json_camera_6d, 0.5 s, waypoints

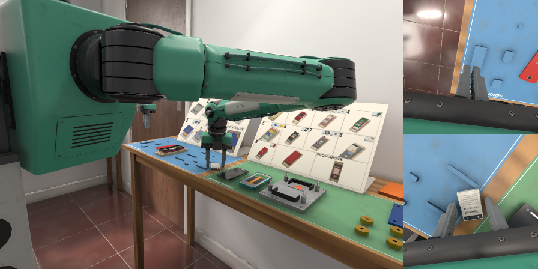R 52 112 863, -3 94 35, 100 3 -1, 46. L -299 -46 1223, -2 98 20, 73 16 -67, 3. Base. Camera 305, 3 -98 -21
{"right": {"position": [0.052, 0.112, 0.863], "rotation": [0.018, -0.347, 0.938, 0.999, 0.033, -0.007], "gripper": 0.046}, "left": {"position": [-0.299, -0.046, 1.223], "rotation": [0.688, -0.130, 0.714, 0.725, 0.155, -0.671], "gripper": 0.003}, "base": [0.000, 0.000, 0.000]}

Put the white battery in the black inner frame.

{"right": {"position": [0.051, 0.104, 0.863], "rotation": [0.001, -0.345, 0.938, 1.000, 0.030, 0.010], "gripper": 0.030}, "left": {"position": [-0.299, -0.046, 1.224], "rotation": [0.688, -0.130, 0.714, 0.725, 0.155, -0.671], "gripper": 0.007}, "base": [0.000, 0.000, 0.000]}
